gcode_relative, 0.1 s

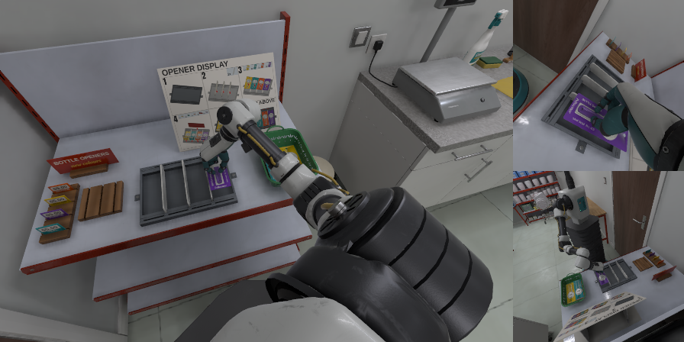R 476 -328 932, 0 0 -100, 50 87 0, 1, tips 16 36 123, 16 59 124, 7 45 63, -10 42 56, -22 41 51. Base. Head -46 51. Camera 44 -60 1543, 43 -45 -78, -72 -69 0

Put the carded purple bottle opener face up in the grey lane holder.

G91 G1 X0.2 Y-0.7 Z-2.9 A0.2 B0.6 C0.0 S0.0
